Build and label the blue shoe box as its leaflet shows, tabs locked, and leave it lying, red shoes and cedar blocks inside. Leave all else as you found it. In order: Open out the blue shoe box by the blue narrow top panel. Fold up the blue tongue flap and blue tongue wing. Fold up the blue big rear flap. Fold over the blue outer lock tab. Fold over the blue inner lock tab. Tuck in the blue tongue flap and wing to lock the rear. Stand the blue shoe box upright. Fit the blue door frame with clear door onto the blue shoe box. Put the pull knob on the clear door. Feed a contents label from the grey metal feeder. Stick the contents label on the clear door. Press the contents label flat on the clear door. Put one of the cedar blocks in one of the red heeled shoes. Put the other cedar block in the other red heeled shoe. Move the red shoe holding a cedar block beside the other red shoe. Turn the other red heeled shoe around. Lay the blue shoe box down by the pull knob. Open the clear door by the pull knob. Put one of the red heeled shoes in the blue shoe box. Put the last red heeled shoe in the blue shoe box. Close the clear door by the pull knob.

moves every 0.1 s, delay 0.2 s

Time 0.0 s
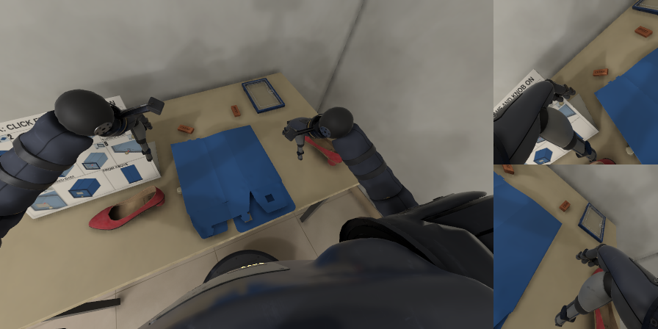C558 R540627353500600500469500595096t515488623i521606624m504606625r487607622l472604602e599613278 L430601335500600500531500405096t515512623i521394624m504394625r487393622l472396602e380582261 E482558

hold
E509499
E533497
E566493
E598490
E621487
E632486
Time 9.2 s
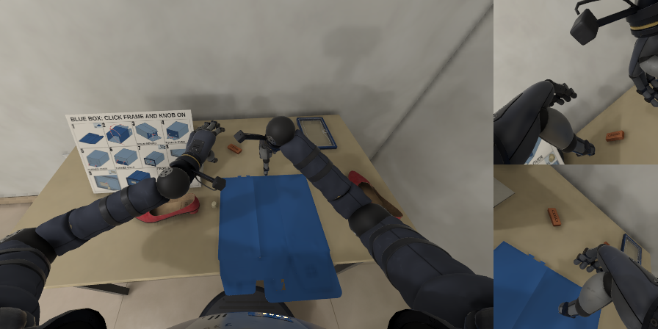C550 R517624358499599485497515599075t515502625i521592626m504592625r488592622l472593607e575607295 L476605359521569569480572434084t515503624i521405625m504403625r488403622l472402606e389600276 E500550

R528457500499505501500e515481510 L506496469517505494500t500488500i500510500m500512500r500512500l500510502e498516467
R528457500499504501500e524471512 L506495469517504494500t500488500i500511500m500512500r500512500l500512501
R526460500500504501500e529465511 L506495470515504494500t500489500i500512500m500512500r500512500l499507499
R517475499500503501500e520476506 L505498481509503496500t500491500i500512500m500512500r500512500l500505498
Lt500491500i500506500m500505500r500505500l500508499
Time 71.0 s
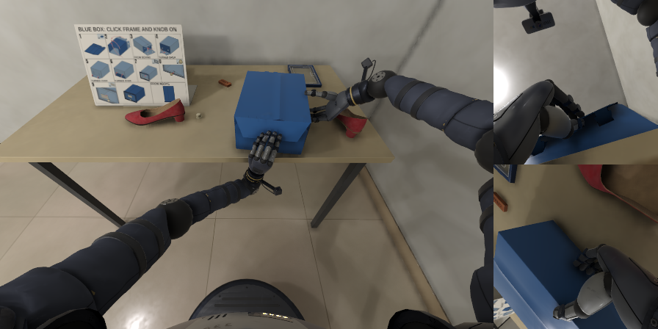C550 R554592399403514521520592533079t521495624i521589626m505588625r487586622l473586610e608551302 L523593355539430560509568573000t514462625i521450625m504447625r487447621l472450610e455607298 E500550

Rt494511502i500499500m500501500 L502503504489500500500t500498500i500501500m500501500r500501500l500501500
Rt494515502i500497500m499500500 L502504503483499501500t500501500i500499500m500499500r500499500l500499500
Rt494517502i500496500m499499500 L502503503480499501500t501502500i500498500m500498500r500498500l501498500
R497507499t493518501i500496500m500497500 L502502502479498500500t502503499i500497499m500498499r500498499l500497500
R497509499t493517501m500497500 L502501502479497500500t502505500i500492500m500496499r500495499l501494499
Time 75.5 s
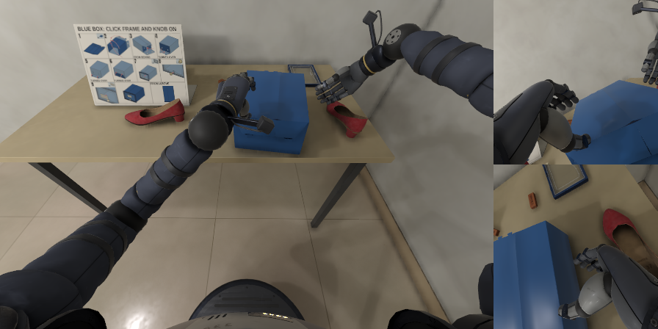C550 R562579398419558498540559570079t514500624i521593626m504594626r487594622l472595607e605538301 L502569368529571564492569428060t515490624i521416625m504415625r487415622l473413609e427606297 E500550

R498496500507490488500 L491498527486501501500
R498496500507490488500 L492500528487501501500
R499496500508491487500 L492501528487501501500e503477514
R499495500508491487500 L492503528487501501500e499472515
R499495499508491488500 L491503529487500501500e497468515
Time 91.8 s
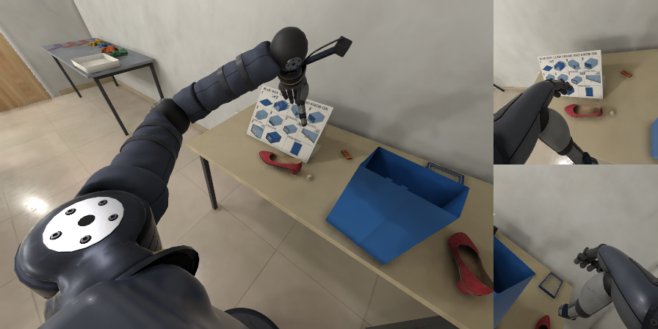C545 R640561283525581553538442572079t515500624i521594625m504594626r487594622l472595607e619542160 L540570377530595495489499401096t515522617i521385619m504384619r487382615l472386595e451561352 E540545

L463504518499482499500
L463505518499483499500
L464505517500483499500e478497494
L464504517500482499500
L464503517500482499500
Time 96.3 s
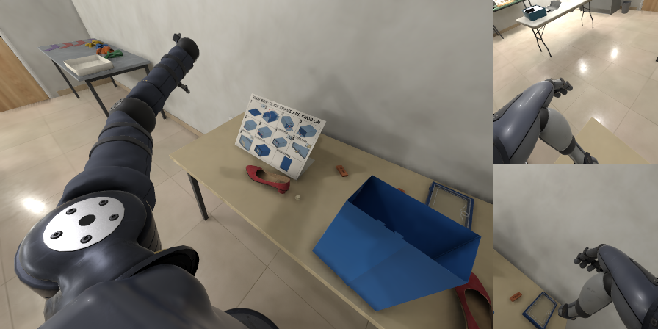C545 R641561281527577558533436569079t515500624i521594625m504594626r487594622l472595607e616546155 L421584436490590542594495534096t515523617i521384618m504383619r487382615l472386595e431559347 E540545

R504502501 L504501502500500500500 B510500472
L505501503 B513500466
B516500459
L500499499 B519499452
B521499446
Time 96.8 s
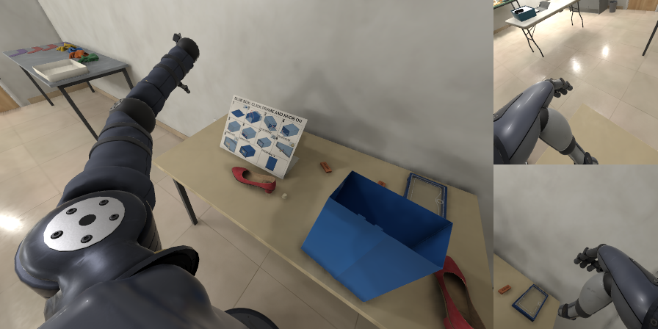C545 R641561281527577558533436569079t515500624i521594625m504594626r487594622l472595607e617546157 L422584436490590543594494534096t515523617i521384618m504383619r487382615l472386595e429559346 E540545

B523499442
R502501500 L502500501 B525499438
R501500499500501500500 B527498432
L501499500 B528498427
R501501498500500500500 L502499499 B529498425
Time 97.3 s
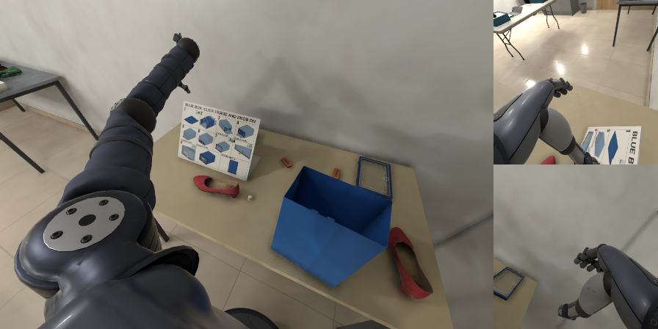C545 R641560281527576558533436569079t515500624i521594625m504594626r487594622l472595607e618547158 L422584436490590543594494534096t515523617i521384618m504383619r487382615l472386595e428559345 E540545

R501501499 B531498423
B532498420
B532497418
R501500499 L501499500 B532497418
B532497419
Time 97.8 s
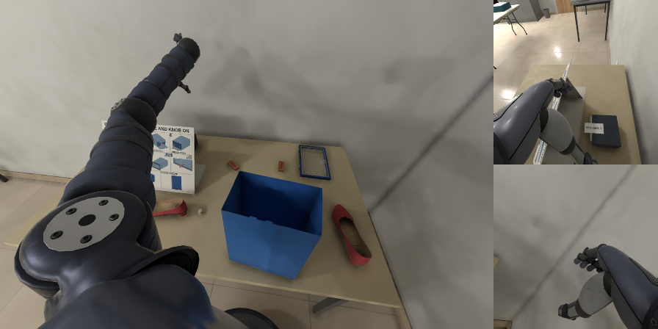C545 R641561281528576558533436569079t515500624i521594625m504594626r487594622l472595607e618547158 L422584436490590543594494534096t515523617i521384618m504383619r487382615l472386595e428559345 E540545

B532497421
B531497422
B531498424
B530498427
B528498429
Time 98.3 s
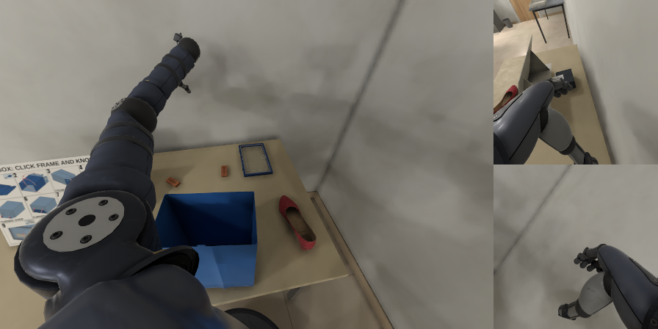C545 R641561281528576558533436569079t515500624i521594625m504594626r487594622l472595607e617547158 L422584436490590543594494534096t515523617i521384618m504383619r487382615l472386595e428559345 E540545

B526498432
L499499498 B524498438
R499499499 B522498443
B520498449
B518498456
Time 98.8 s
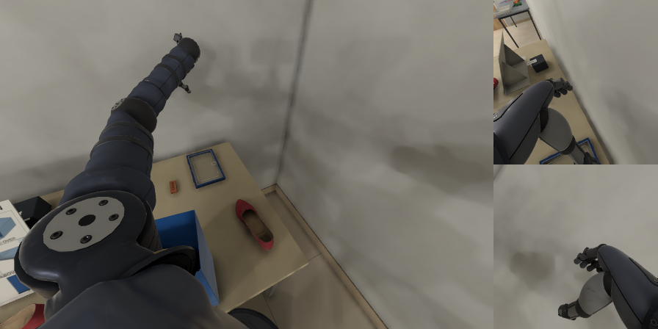C545 R641561281527576558533436569079t515500624i521594625m504594626r487594622l472595607e617547157 L422584436490590543594494534096t515523617i521384618m504383619r487382615l472386595e429559346 E540545

R499500501 L498500499 B516499462
B513499468
B510499475
B507499481
L498499499 B504499489
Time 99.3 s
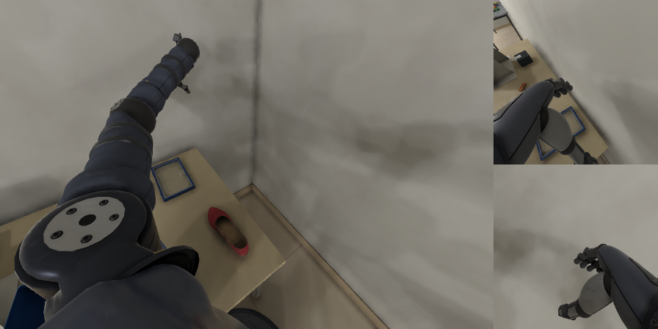C545 R641561281527576558533436569079t515500624i521594625m504594626r487594622l472595607e617546156 L422584436490590543594494534096t515523617i521384618m504383619r487382615l472386595e430559347 E540545

R499499500 L497499499
hold
hold
hold
hold
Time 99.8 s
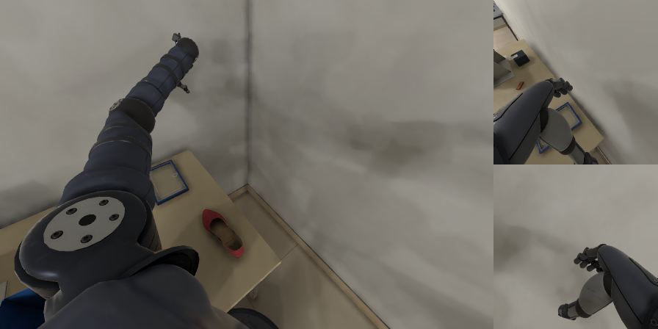C545 R641560281528576558533435569079t515500624i521594625m504594626r487594622l472595607e617546156 L421584436490590543594494534096t515523617i521384618m504383619r487382615l472386595e432559348 E540545

L501500500
hold
R499500500
hold
hold
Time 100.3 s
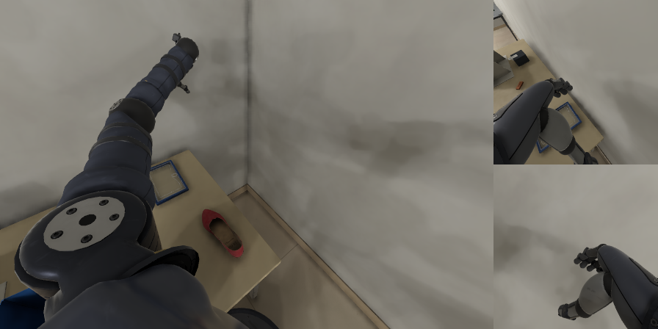C545 R641560281528576558533436569079t515500624i521594625m504594626r487594622l472595607e617546156 L421584436490590543594494534096t515523617i521384618m504383619r487382615l472386595e432559348 E540545

B500500500
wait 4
L494517490497498499500
L488534480494496498500
L484540477493496498500
L484540477493496498500
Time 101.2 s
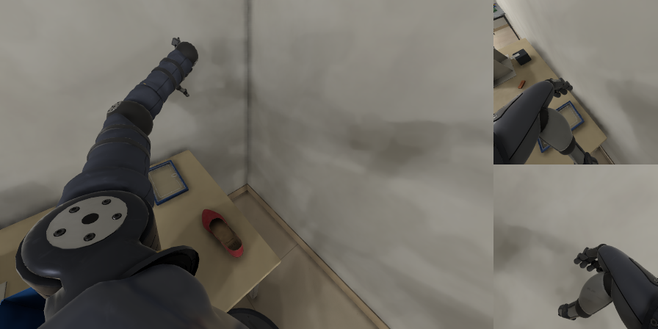C545 R641561281528576558533436569079t515500624i521594625m504594626r487594622l472595607e616546156 L420589433490591540593494536096t515523617i521384618m504383619r487382615l472386595e430560347 E540545

L486540477492496498500
L487539477492496498500
L486539477493496497500
L485540477493496497500
L485539477493496497500
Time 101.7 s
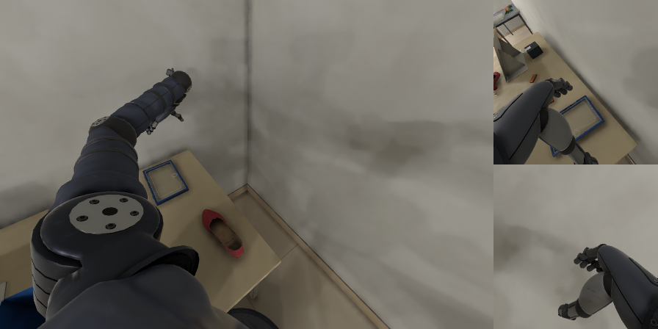C545 R641561281528576558533436569079t515500624i521594625m504594626r487594622l472595607e617546156 L412612420491596527590497544096t515523617i521384618m504383619r487382615l472386595e419567341 E540545

L486539478492496497500e492504493
L486539477492496497500e493503494
L486540477493496497500
L485540477493496497500
L485540477493496497500
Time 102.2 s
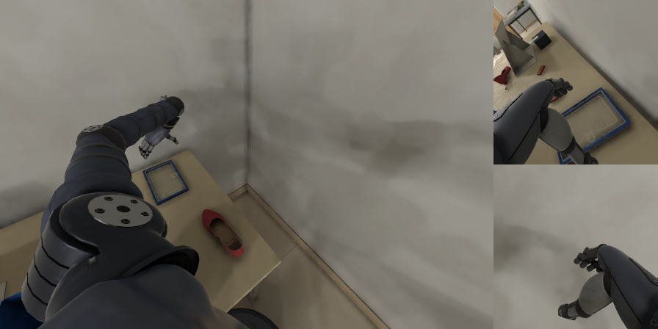C545 R641561281528576558533436569079t515500624i521594625m504594626r487594622l472595607e617546156 L404634407495599513586498551096t515523617i521384618m504383619r487382615l472386595e413570337 E540545

L485540478493496497500
L487536479494496497500
L492522487496497498500
hold
hold
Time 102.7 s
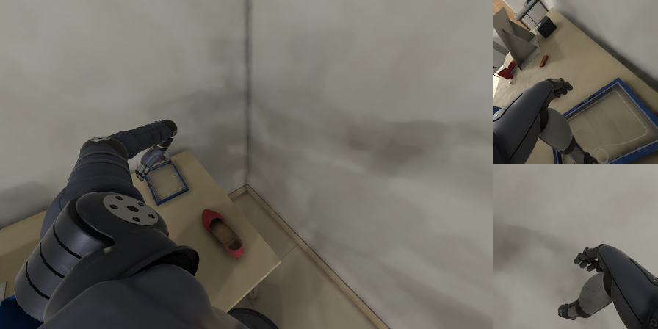C545 R641561281528576558533436569079t515500624i521594625m504594626r487594622l472595607e617546156 L396655394500600501582500558096t515523617i521384618m504383619r487382615l472386595e413576334 E540545

hold
hold
hold
L501522496499500502500
L502542493498500504500
L503537495
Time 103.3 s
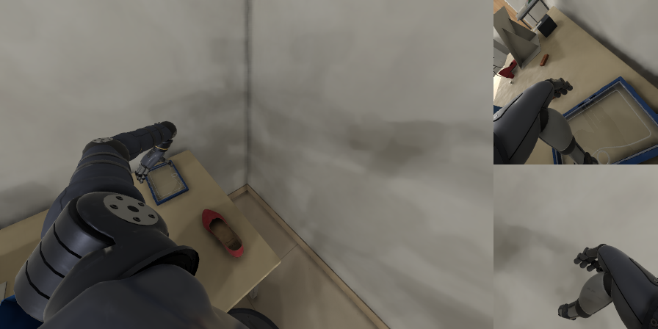C545 R641561281528576558533436569079t515500624i521594625m504594626r487594622l472595607e617546156 L396656394500600500582500558096t515523617i521384618m504383619r487382615l472386595e413577335 E540545

L501519499
L499509499
L499506498
L498503498
L497501499
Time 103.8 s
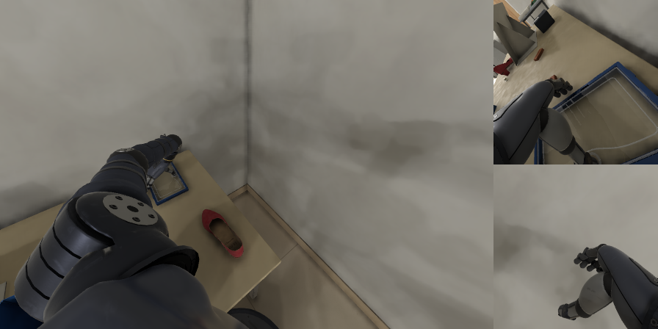C545 R641561281528576558533436569079t515500624i521594625m504594626r487594622l472595607e617546156 L396670392497600498582504558096t515523617i521384618m504383619r487382615l472386595e422587336 E540545

L497500499
hold
L499500499
hold
hold
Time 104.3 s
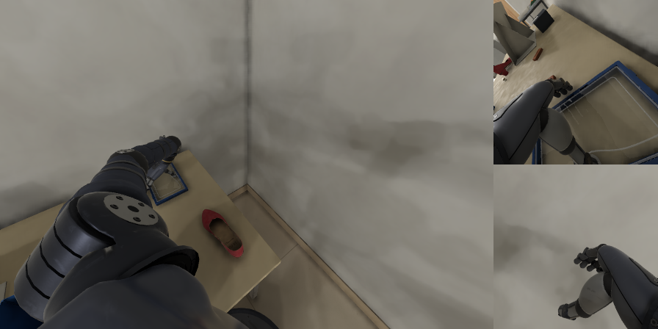C545 R641561281528576558533436569079t515500624i521594625m504594626r487594622l472595607e617546156 L395671391497600498582504558096t515523617i521384618m504383619r487382615l472386595e421587335 E540545

Lt500499500
hold
L500500499
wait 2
L500500499
hold
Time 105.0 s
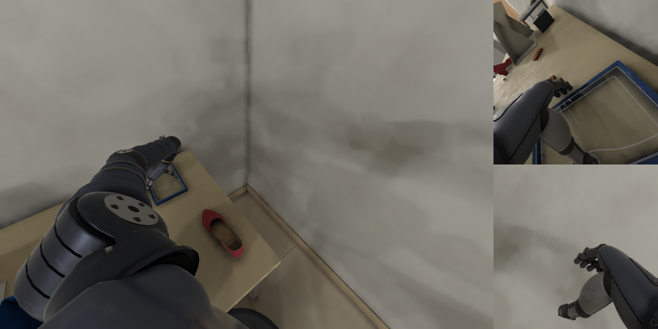C545 R641561281528576558533436569079t515500624i521594625m504594626r487594622l472595607e617546156 L395671391497600498582504558096t515522617i521384618m504383619r487382615l472386595e421587335 E540545

hold
Lt499500500i500501501m500504502r500504502l500503503
Li500503502m500505503r500505503l500505504
L500500500i500503503m500505503r500505503l500505504
Li500504503m500505503r500504503l500504503
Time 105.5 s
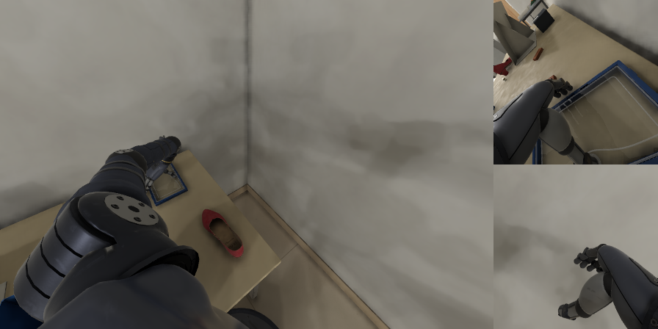C545 R641561281528576558533436569079t515500624i521594625m504594626r487594622l472595607e617546156 L395671391497600498582504558096t515523617i521385618m504385620r487384616l472388597e421587335 E540545

Li500505503m500505503r500504503l501508505
Li500507504m500505503r500505503
Li500506503m500505501r500506502
Li500506502m500506500r500506501l500501501
Li500501500m500505500r500505500
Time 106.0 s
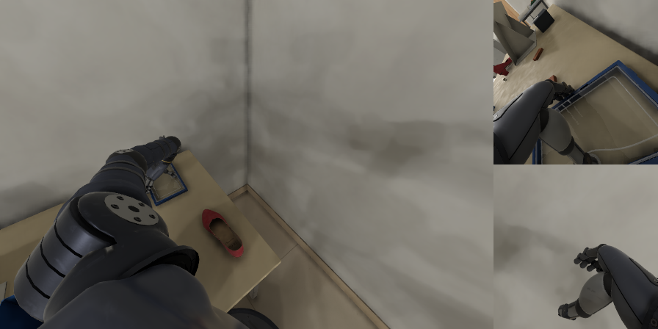C545 R641561281528576558533436569079t515500624i521594625m504594626r487594622l472595607e617546156 L395671391497600498581504558096t515523617i521392623m504392625r488392621l472398603e421587335 E540545

Lt500497501i500502500m500500501r500505500l500502501
Lt500493503i500503501m500501501r500501500
Lt499490504i500505502m500503501r500502501
Lr500503501
L499500500t498493502i500507502
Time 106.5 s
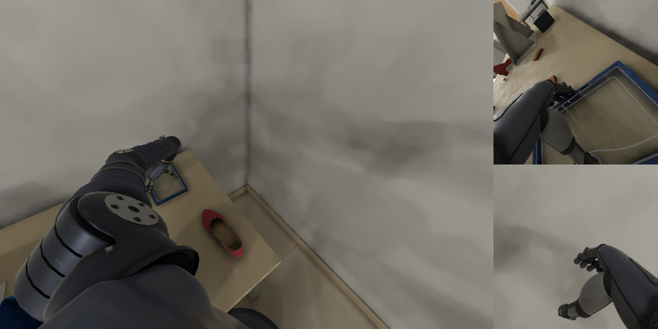C545 R641561281528576558533436569079t515500624i521594625m504594626r487594622l472595607e617546156 L395671391497600498582504558096t516521618i521393623m504394625r487395621l473402605e421587335 E540545

L499498500t498494502i500508503m500505501
L500497500
L500495500
hold
Lt497494501
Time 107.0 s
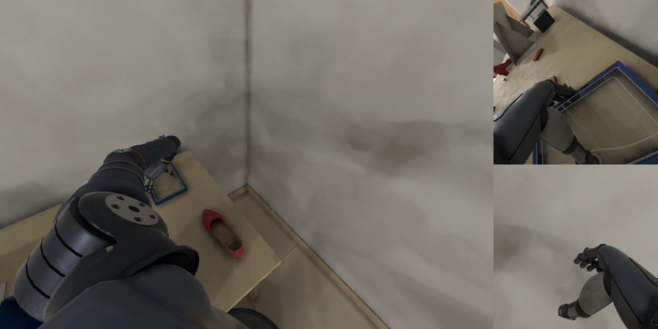C545 R641561281528576558533436569079t515500624i521594625m504594626r487594622l472595607e617546156 L395670391497600498582504558096t516520619i521392623m504394625r487395621l473402605e420587335 E540545

hold
hold
E499500
E484500
E456500
